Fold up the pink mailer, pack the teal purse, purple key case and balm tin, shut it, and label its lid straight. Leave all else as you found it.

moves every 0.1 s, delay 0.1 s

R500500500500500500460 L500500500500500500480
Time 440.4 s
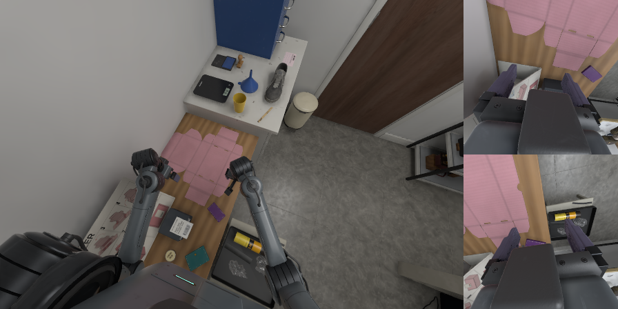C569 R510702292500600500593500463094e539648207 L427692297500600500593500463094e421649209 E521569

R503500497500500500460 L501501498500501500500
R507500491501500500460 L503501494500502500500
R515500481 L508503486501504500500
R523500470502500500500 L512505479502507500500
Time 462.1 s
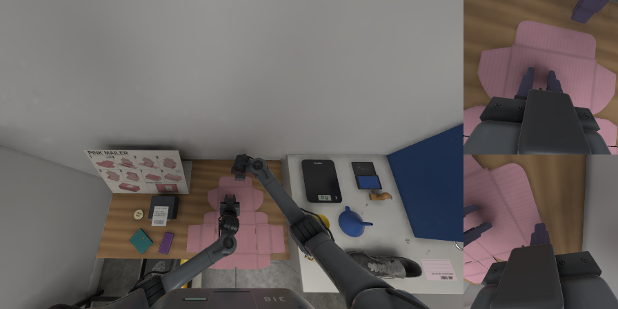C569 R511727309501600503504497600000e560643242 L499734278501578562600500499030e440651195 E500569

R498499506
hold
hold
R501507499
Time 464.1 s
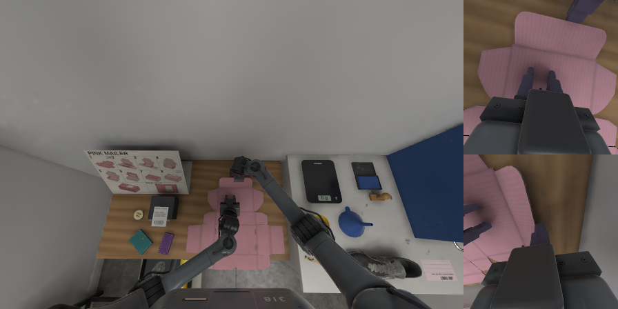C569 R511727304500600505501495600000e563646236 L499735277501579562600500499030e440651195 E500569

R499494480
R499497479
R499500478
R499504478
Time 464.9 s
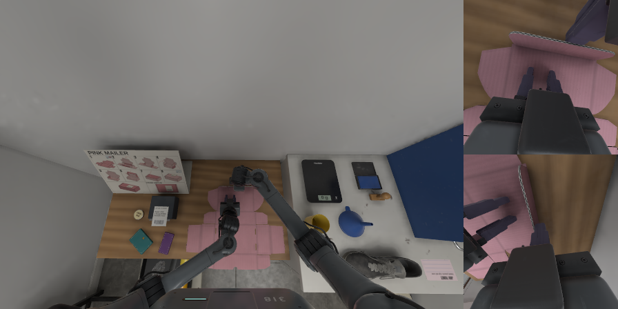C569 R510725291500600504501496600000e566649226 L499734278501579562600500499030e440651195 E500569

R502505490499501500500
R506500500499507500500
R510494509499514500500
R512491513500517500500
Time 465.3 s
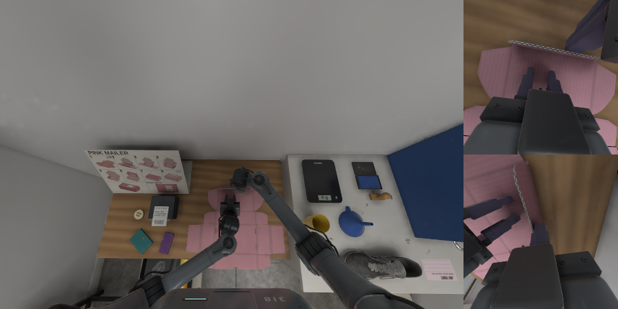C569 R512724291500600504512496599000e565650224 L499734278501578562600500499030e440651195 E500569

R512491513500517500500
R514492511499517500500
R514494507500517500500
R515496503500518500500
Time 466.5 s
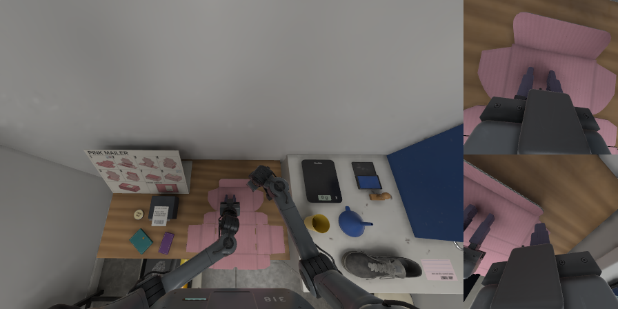C569 R534721290500600503579498561000e568652208 L499734278501578562600500499030e440651195 E500569

R520503491500517501500
R519504490501517501500
R517505490500518500500
R516507491500518500500
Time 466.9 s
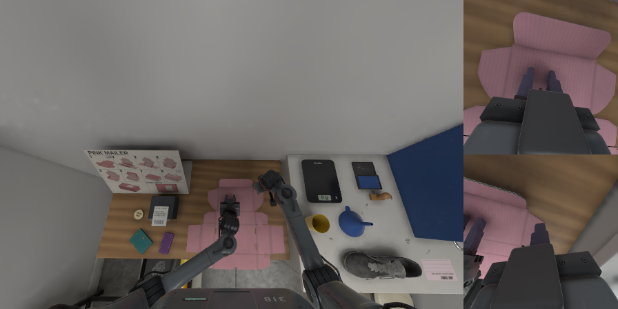C569 R542723286500600503593499537000e569652201 L499734278501578562600500499030e440651195 E500569

R513510491500517501500
R512512490500516500500
R510514490500516500500
R509517490500515500500
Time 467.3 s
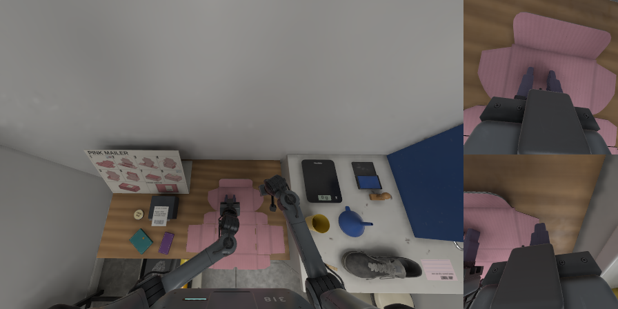C569 R547728282500600503599499513000e570651196 L499734278501578562600500499030e440651195 E500569

R507519491500513500500
R504519496501508500500
R500517499500503500500
R496510500500501500500
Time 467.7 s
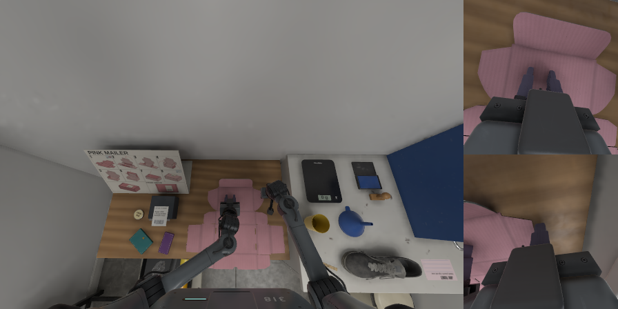C569 R549736279501600503600499499000e571651196 L499734278501578562600500499030e440651195 E500569

R493503500
R493501499
R492500500
R493498500
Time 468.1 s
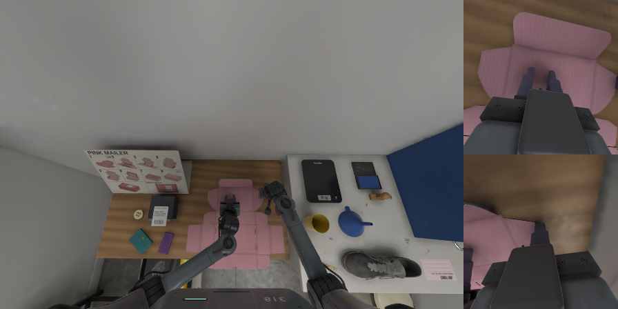C569 R547737279501600503600499499000e571651196 L499734278501578562600500499030e440651195 E500569

R493495500
hold
hold
hold
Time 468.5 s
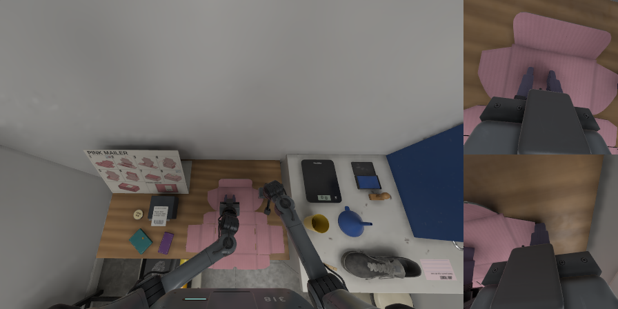C569 R547736279502600503600498498000e571651196 L499734278501578562600500499030e440651195 E500569

R492494500
R491489500
R489487500
R488487499
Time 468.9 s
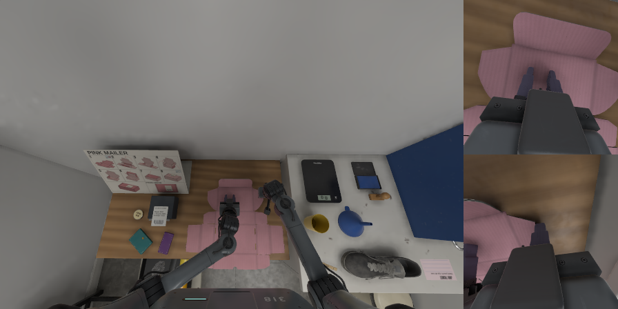C569 R546732279502600504600498498000e571651195 L499734278500578562600500499030e440651195 E500569

R485487499
R483488499
R482491499
R481493499
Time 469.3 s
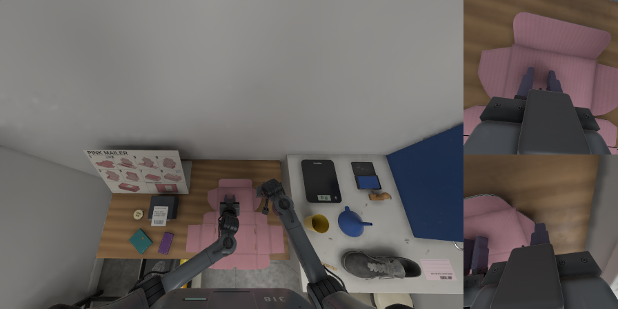C569 R542726280502600504600498499000e571651195 L499735278500578562600500499030e440651195 E500569

R480496499
R480498499500500502500
R483501500500500503500
R482505500500500504500
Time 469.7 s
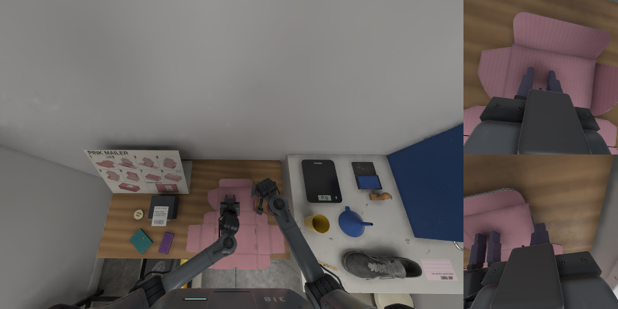C569 R534725279499600504600501499000e569651196 L499734278501578562600500499030e440651195 E500569

R482507500499500505500
R482508500498499505500
R484511500498499506500
R486513500498500506500
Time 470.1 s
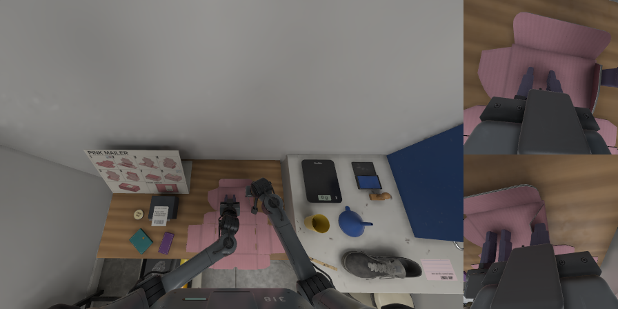C569 R526729280491600501600509499000e561652197 L499734278501578562600500499030e440651195 E500569

R489514500499500506500
R492514500499500505500e492500504
R495513500
R498512500500500501500 L499505500499500500500
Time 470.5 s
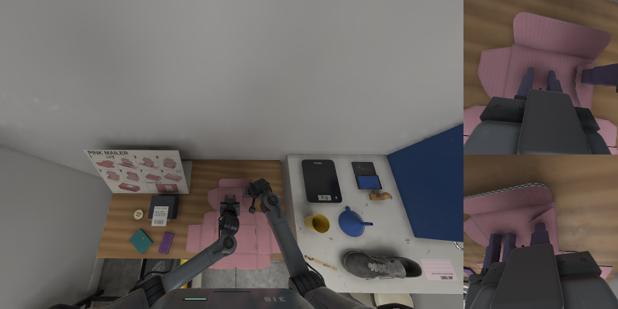C569 R522735280485599500599515499000e557652199 L499734278501578562600500499030e440651195 E500569

R500507500 L497501500497500500500
L492496499493500500470
L481492500488500500500
L471491502484500500500
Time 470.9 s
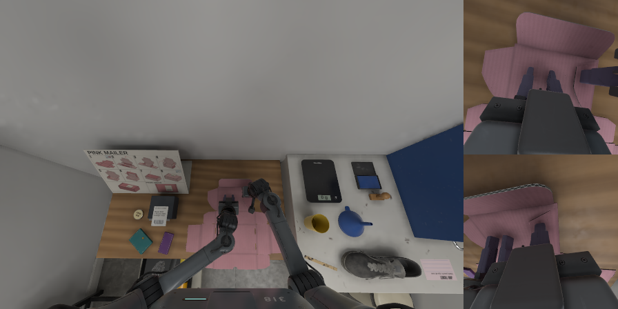C569 R522735280484599500599516499000e557651199 L495733278501585553600500499030e436651195 E500569

L464494503482500500500
L461498503481500500500
L459501503481500500500
L459501504481500500500
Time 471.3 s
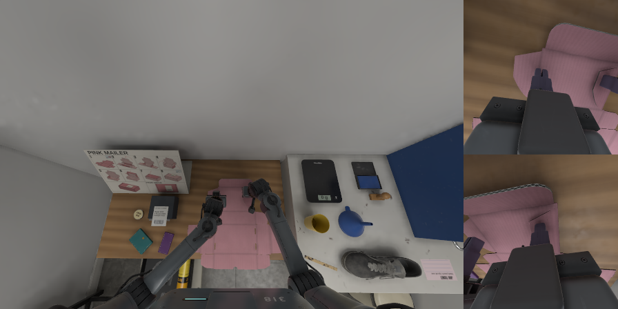C569 R522735280484599500599516499000e557652199 L479731279500596528600500499000e431651193 E500569

L461502503482500500500
L466505503484500501500
L478512502489500501500
L491516501495500500500
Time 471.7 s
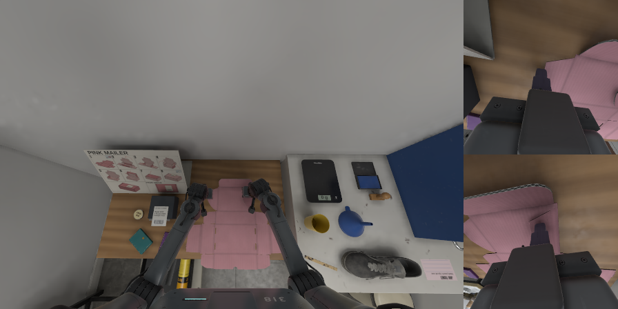C569 R522735280484599500599516499000e557652199 L464734280500600505600500499000e437651196 E500569

L501512500
L505504501
L508500500
L508500500
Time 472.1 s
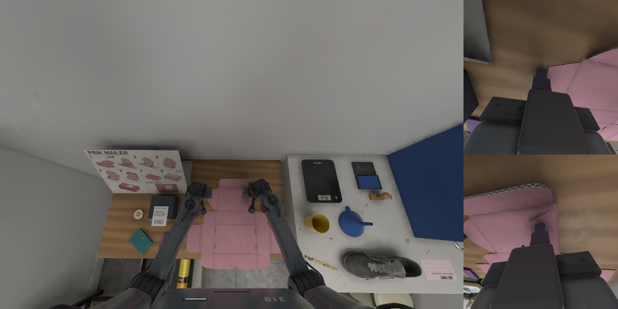C569 R522735280484599500599516499000e557652199 L466737280500600504600500499000e439652197 E500569

L505498500
L505494500
L506490500
L507489500
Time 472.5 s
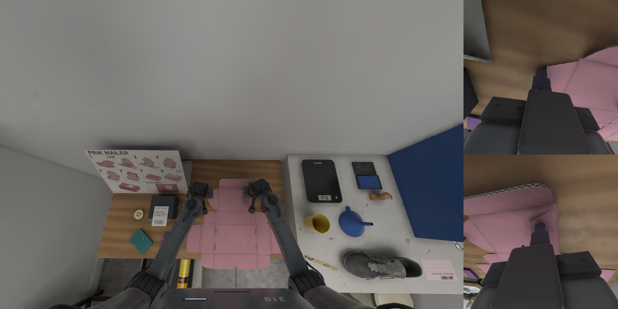C569 R522735280484599500599516499000e557652199 L467735280499600504600501499000e438652197 E500569

L509487500
L511486500
L513487500
L515488500
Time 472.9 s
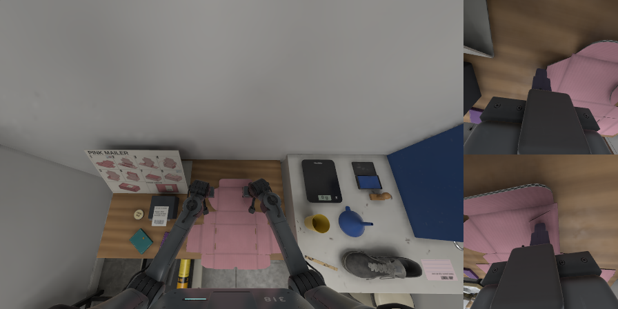C569 R522735280484599500599516499000e557652199 L469729280499600504600501499000e437651197 E500569

L517490500
L518492500
L519495500
L519498500
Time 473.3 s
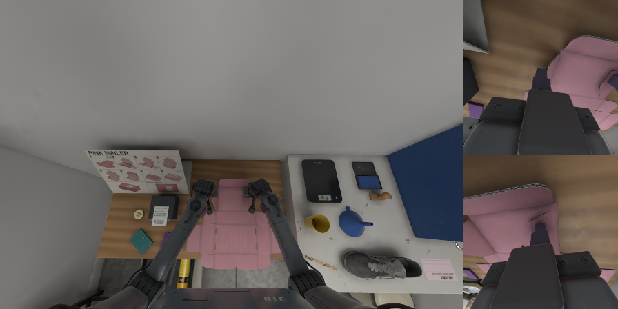C569 R522735280484599500599516499000e557652199 L475725280499600504600501499000e437652198 E500569

L517502500500500497500
L518505500500500496500
L519507500499500495500
L517508500498500495500
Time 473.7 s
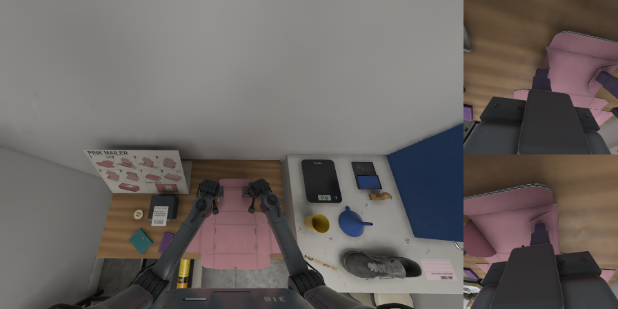C569 R522735280484599500599516499000e557652199 L483727280504600503600496499000e442652199 E500569

L516510500498500494500
L514513500498500494500
L511515499499500494500
L508515499500500495500
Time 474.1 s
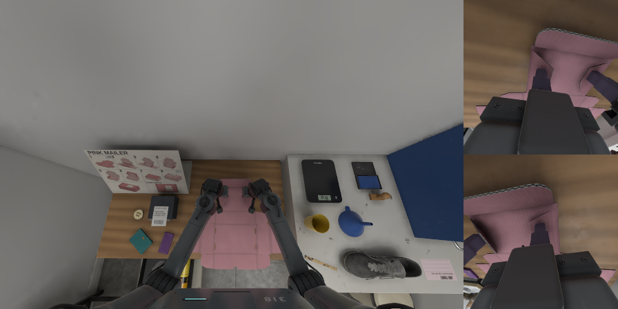C569 R522735280484599500599516499000e557652199 L489732280513599500599487499000e451651199 E500569

L504514499
L501511500
L500506500
hold
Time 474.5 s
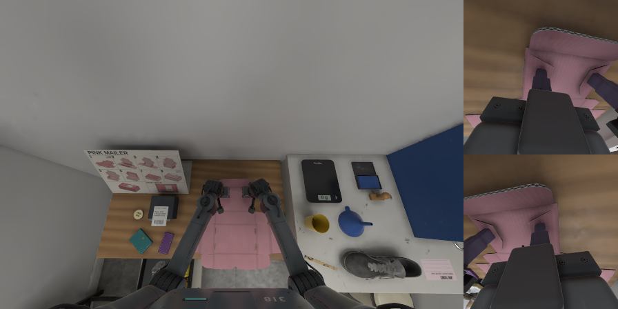C569 R522735280484599500599516499000e557652199 L491735280516599500599484499000e453651199 E500569

hold
R503495500500500498500 L499505500500500500500
R507485500500500496500
R515479500500500494500
R519478500500500493500
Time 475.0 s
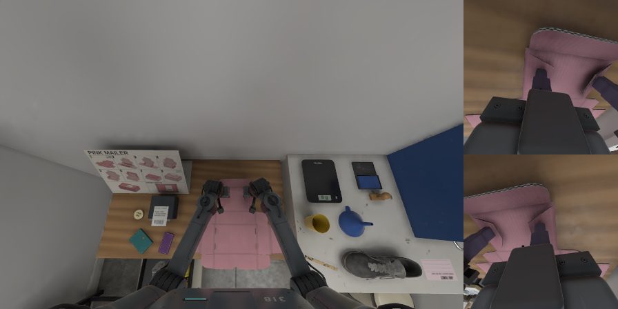C569 R525730279490599500599510499000e560652197 L491735280516599500599484499000e453651199 E500569

R516474500500500492500
R509471500500500492500 L499503500
R506481498500500495500 L496495501500500502500
R506493497 L492485501500500504500
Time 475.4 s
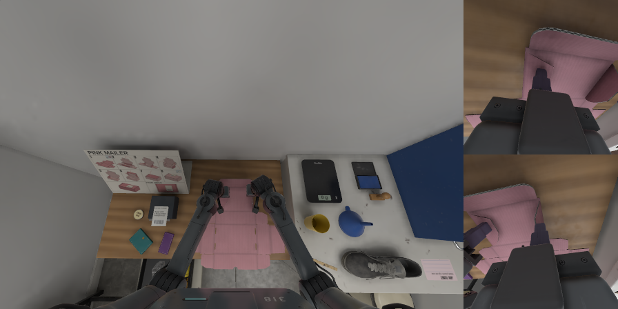C569 R531719279500600500600500499000e566652197 L490734280515599500599485499000e452651199 E500569

R506499495 L486479500500500506500
R506500495 L481478499500500507500
R506501495501500500500 L485474500500500508500
R506500496 L492471499500501508500
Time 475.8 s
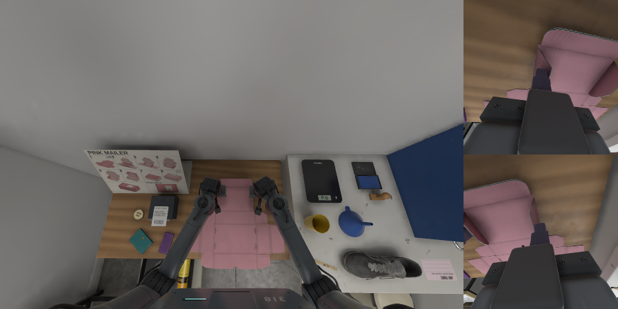C569 R533719277500600501600500499000e568651194 L484724280505600500600495499000e443652200 E500569

R507500496 L501480491501508504500
R506501495 L506492482502515500500
R505501494 L509499475502518498500
R505501495 L510499476502518497500
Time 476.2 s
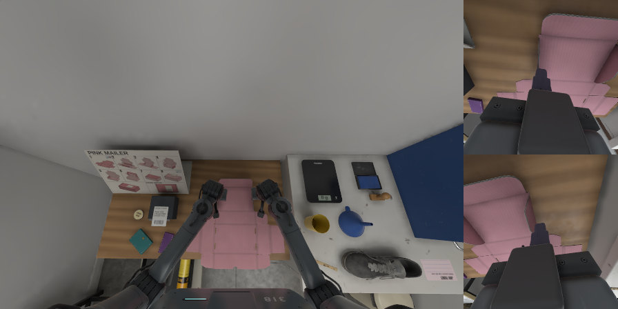C569 R536719275500600501600500499000e569651191 L485718273502600502598498480000e436651196 E500569

R504502496 L509498478502518497500
R504503496 L509498478503518497500
R503503496 L509500477503518498500
R502504496501500500500 L509501477502518498500
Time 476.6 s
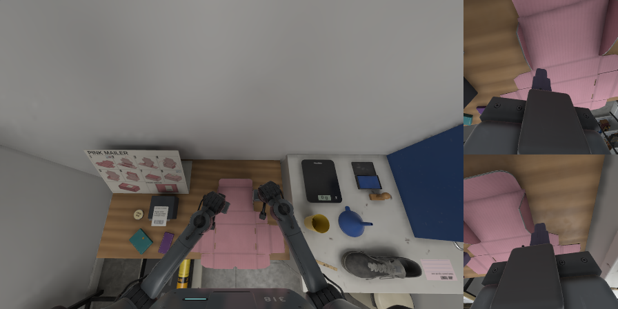C569 R538720273500600501600500499000e569650189 L489718263507600505589496454000e431650189 E500569

R502504496 L509502478502518497500
R502505495 L510504478502518497500
R500506495 L509506478502518498500
R500506496 L509507479502518498500
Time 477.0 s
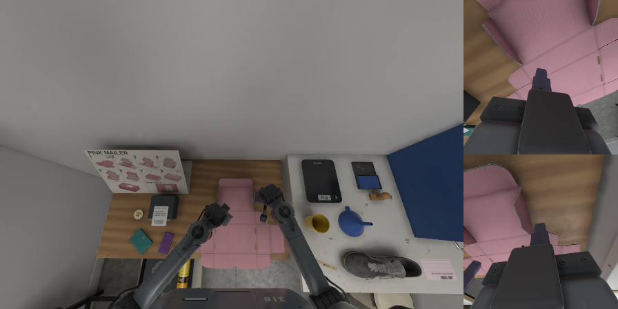C569 R538722271500600502600500499000e571650188 L494719253512599505572495431000e427648184 E500569

R500506496 L509507479502518497500
R500506496 L509508478502518497500
R500506496501500500500 L508508478502518497500
R499507496 L508508479503518497500
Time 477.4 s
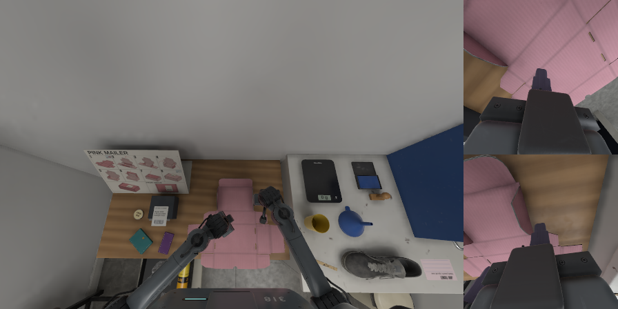C569 R538725269500600502600500499000e573649187 L497723243518598505550495413000e422647183 E500569

R500507496 L509508478503518498500
R499506496 L509508478502518498500
R499506496 L509508479502518497500
R500507496 L509508478502518497500
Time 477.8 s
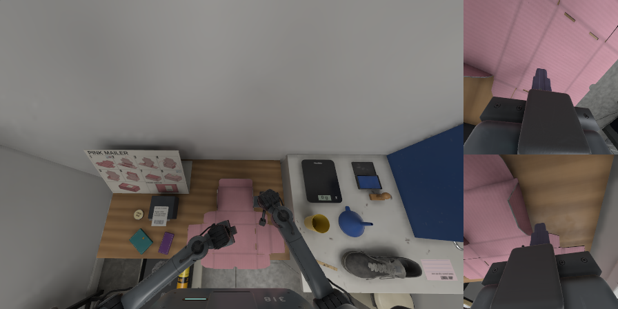C569 R538728267500600503600500499000e574649186 L501726234522597503524497403000e416646185 E500569

R500507496 L509509478502518498500
R499506496501500500500 L509511481502516498500
R499506496 L506516487501511498500
R500507495 L502518494500505499500
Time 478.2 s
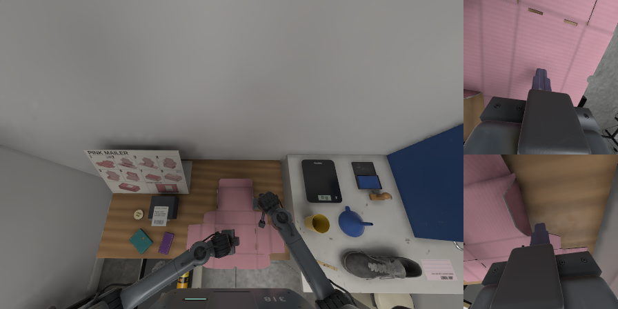C569 R538731266500600503600500499000e575649186 L505732226525597500501500400000e414647189 E500569

L501515498500502499500
L501511500
L500509500
L499510501
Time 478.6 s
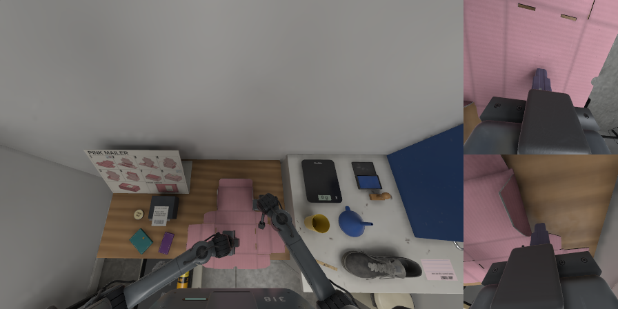C569 R537732265500600503600500499000e576649186 L505736225526596500499500400000e415647190 E500569

L499511501
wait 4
R501499501
hold
hold
R501499500
hold
R500500500
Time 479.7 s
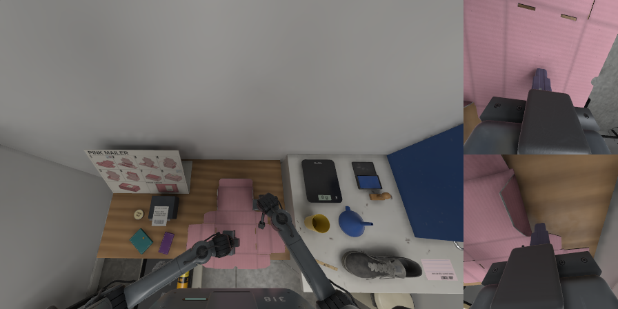C569 R537732265500600503600500499000e576649186 L505736225526597499499500400000e416647190 E500569

R496505498
R493511497500501500500 L500512501
R494513497
R497511497
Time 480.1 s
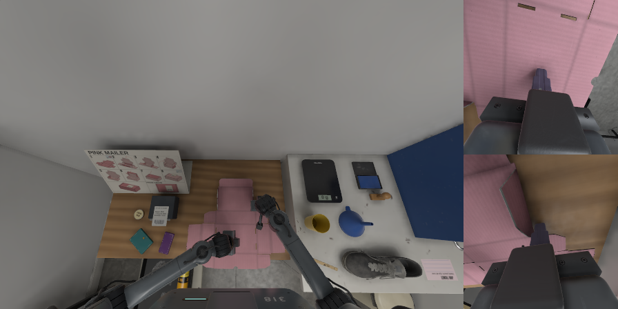C569 R535736264500600503600500498000e576649188 L505736225526597499499500400000e416647190 E500569

R500506495
R501502494
R501500492
R501500491
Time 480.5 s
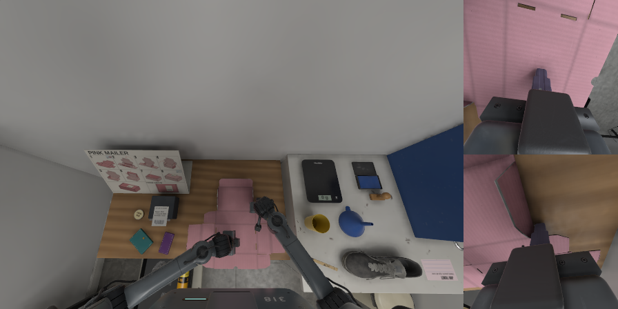C569 R534737262500600504600500498000e577649187 L505736225526597499499500400000e416647190 E500569

R501497493
R501492492
R501488492
R501486491
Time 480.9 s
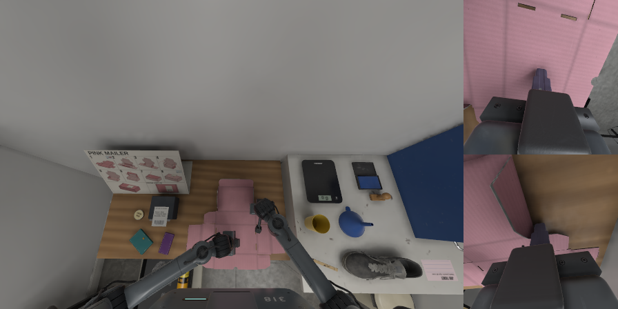C569 R534734261500600505600500498000e578648185 L505736225526597499498499400000e416647190 E500569

R501482489498500502500
R501480486498499503500
R501483482499499504500
R502488478499499505500
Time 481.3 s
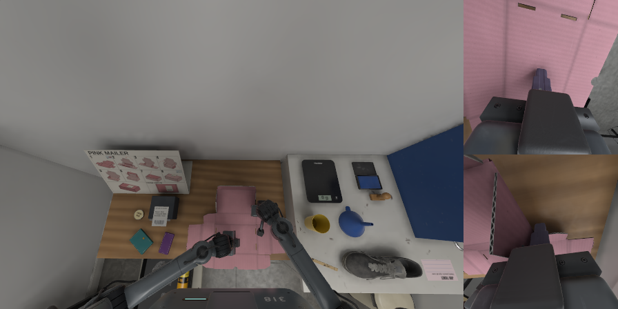C569 R534726256496600504600504498000e577646177 L505736225526597499498499400000e416647190 E500569

R502491479500500505500
R501493479502500504500
R501496479504500502500
R501499479506500500500
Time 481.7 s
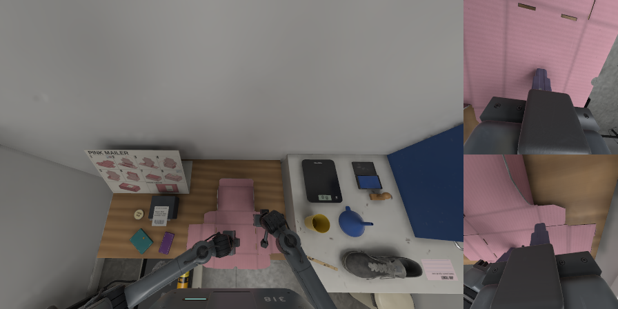C569 R534723247490599507599510499000e579641166 L505736225526597499498500400000e416647190 E500569

R501502481508500500500
R501504483509500500500
R501505485509500500500e531490505
R501506487508500500500e521492504
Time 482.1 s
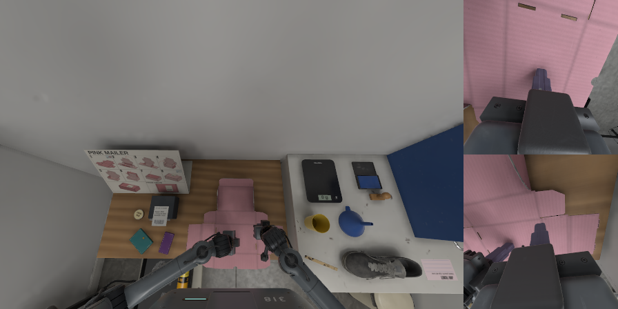C569 R534725239490597520599510500000e595635166 L505736225526597499498500400000e416647190 E500569

R501507490507500500500 L499512501
R501507493506500500500
R501505495504500500500
R501504496503500500500
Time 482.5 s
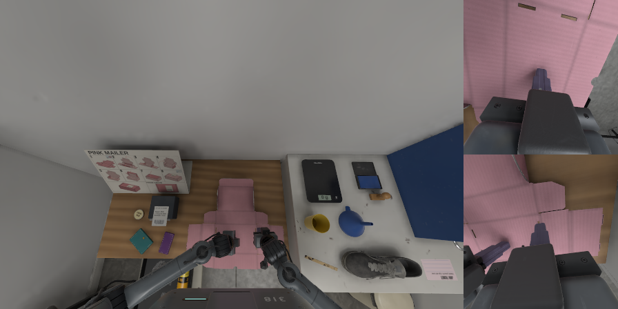C569 R534727235490595528599510501000e598634166 L505736225526597499498500400000e416647190 E500569

hold
hold
hold
hold
R501500508499500499500
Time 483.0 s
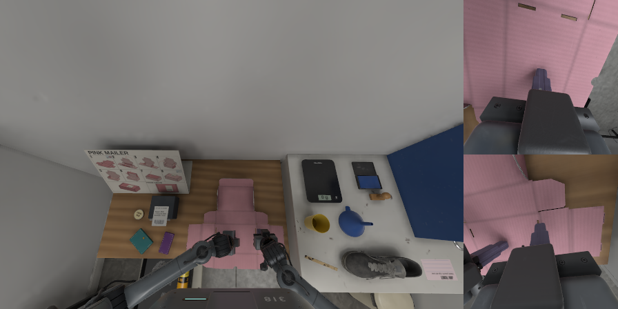C569 R534728234490595530599510501000e598634165 L505736225526597499499500400000e416647190 E500569

R502500517496500498500
R504501530492500497500
R506502542490501496500
R506502550488501496500
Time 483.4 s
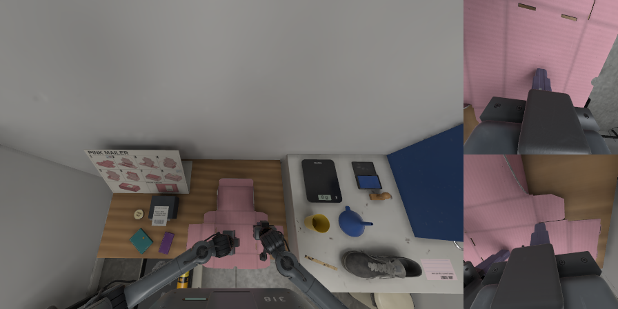C569 R536729247494598520600506500000e592640172 L505736225526597499499500400000e416647190 E500569

R505503549487501495500
R502506538490501496500
R499510525493501498500
R497516508496500499500
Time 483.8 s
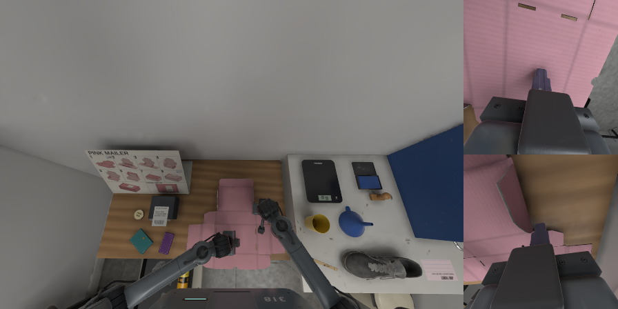C569 R536732264499600505600501498000e576649184 L505736225526597499499500400000e416647190 E500569

R496518499
R498512493
R500503493
R501499493
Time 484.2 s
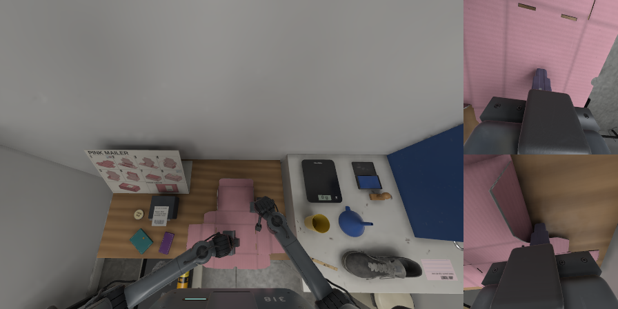C569 R535737262500600504600500498000e576649186 L505736225526597499499500400000e416647190 E500569

R501499494
R501495493
R501490491
R501488490
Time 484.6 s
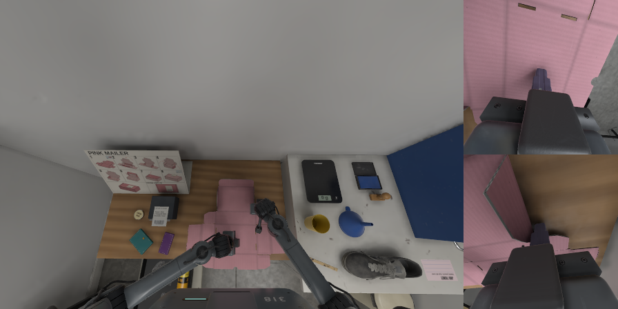C569 R535734261500600505600501498000e577648184 L505736225526597499499499400000e416647190 E500569

R501489488
R501489486498500501500
R501489483498499503500
R501490481498499504500
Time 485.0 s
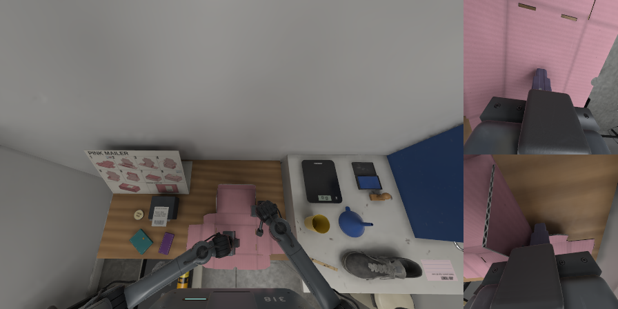C569 R535728258497600505600503498000e578647178 L505736225526597499498499400000e416647190 E500569

R501490479498499505500
R499490477499499505500
R499491474500499504500
R500495472502499502500
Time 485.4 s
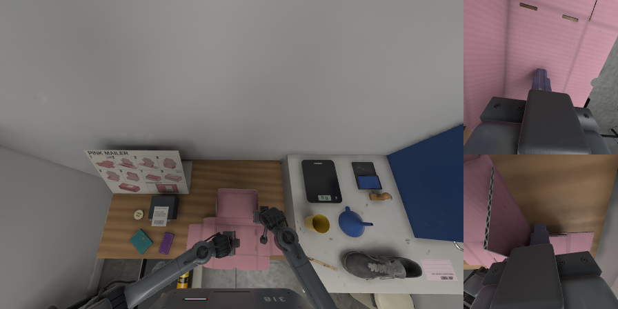C569 R535723251491599508600510498000e577642167 L505736224526596499498499400000e416647190 E500569

R500500472503500501500
R500505473504500500500
R500509474506499499500
R500512477507499499500
